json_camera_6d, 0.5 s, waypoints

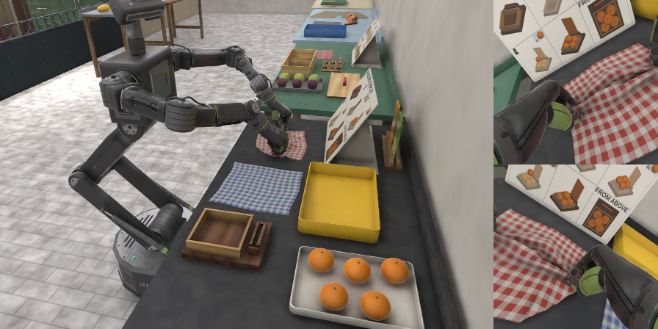R 124 -46 1442, 6 75 66, 98 7 -16, 0, tips 17 37 123, 17 53 124, 6 45 63, -10 43 56, -22 42 51. L 151 -145 1609, -1 93 37, -99 -7 15, 0, tips 16 -40 123, 17 -54 124, 7 -45 63, -10 -43 56, -22 -41 51. Base. Camera 711, -2 -86 -51
{"right": {"position": [0.124, -0.046, 1.442], "rotation": [0.168, -0.654, 0.738, 0.984, 0.069, -0.164], "gripper": 0.000, "thumb": [0.017, 0.037, 0.123], "index": [0.017, 0.053, 0.124], "middle": [0.006, 0.045, 0.063], "ring": [-0.010, 0.043, 0.056], "little": [-0.022, 0.042, 0.051]}, "left": {"position": [0.151, -0.145, 1.609], "rotation": [-0.160, 0.362, -0.918, -0.987, -0.068, 0.145], "gripper": 0.000, "thumb": [0.016, -0.040, 0.123], "index": [0.017, -0.054, 0.124], "middle": [0.007, -0.045, 0.063], "ring": [-0.010, -0.043, 0.056], "little": [-0.022, -0.041, 0.051]}, "base": [0.000, 0.000, 0.000]}

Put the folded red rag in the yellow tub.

{"right": {"position": [0.123, -0.064, 1.430], "rotation": [0.170, -0.651, 0.740, 0.984, 0.073, -0.162], "gripper": 0.000, "thumb": [0.017, 0.049, 0.119], "index": [0.019, 0.043, 0.120], "middle": [0.006, 0.045, 0.063], "ring": [-0.010, 0.042, 0.056], "little": [-0.021, 0.041, 0.051]}, "left": {"position": [0.150, -0.164, 1.597], "rotation": [-0.160, 0.363, -0.918, -0.987, -0.070, 0.144], "gripper": 0.000, "thumb": [0.017, -0.053, 0.118], "index": [0.019, -0.042, 0.119], "middle": [0.007, -0.045, 0.063], "ring": [-0.010, -0.043, 0.056], "little": [-0.021, -0.041, 0.051]}, "base": [0.000, 0.000, 0.000]}
